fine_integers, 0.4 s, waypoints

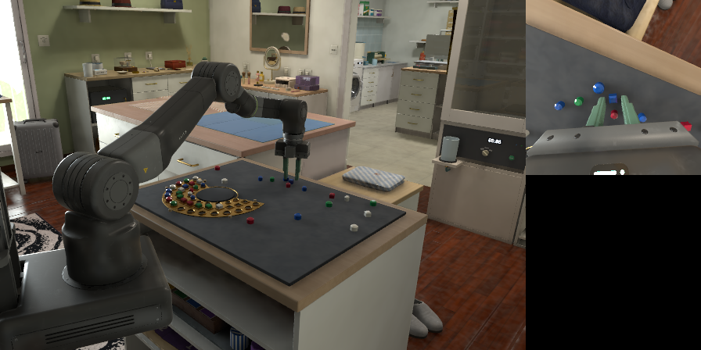R 693 404 38, 0 0 -100, 76 -65 0, 28. Base. Camera 40 -846 533, 38 86 -33, 92 -39 2
69309,40370,3824,-28517,-13153,8,2825,0,0,0

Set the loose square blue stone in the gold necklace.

69358,40501,2826,-28528,-13159,67,25,12,-5,0
